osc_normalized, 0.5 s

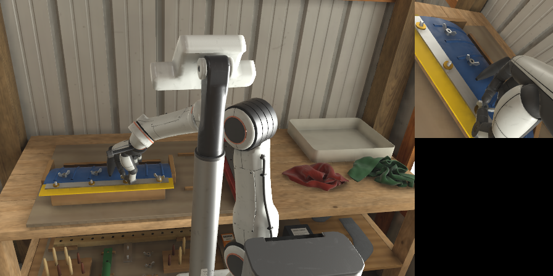R 534 334 101, 4 -2 -100, 90 43 3, 3, tips 25 48 154, 26 82 157, 9 62 95, -14 59 85, -30 57 77. Base. Camera -583 269 861, 87 -18 -47, -17 -98 6

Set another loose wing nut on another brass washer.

[-0.009, -0.009, -0.010, 0.000, 0.000, 0.000, 1.00, 0.000, 0.000, 0.000, 0.000, 0.000, 0.000, 0.000, 0.000, 0.000, 0.001, 0.000, 0.009, 0.000, 0.000, 0.000, 0.000, 0.000, 0.000]
